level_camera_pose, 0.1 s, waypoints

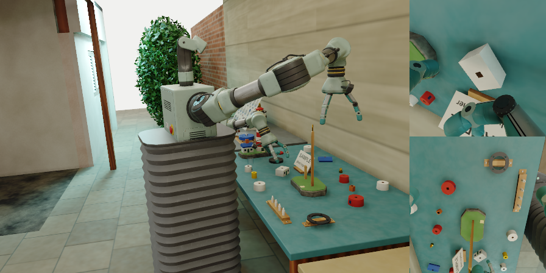R 464 254 1224, 0 100 0, -94 0 35, 142, tips 0 -82 147, 71 41 147, -71 41 147. L 350 564 1710, 35 88 -32, -65 48 59, 79, tips 0 -26 105, 51 -29 147, -51 -29 147. Base. Camera 643, -2 23 97, 100 7 0
R616564556500600500406500535142t500500500i500500500m500500500 L588641678535588468435548559079t500500500i500500500m500500500 B500500500

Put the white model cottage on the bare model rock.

L588646677537588469434548557079t500500499i501499500m499499500
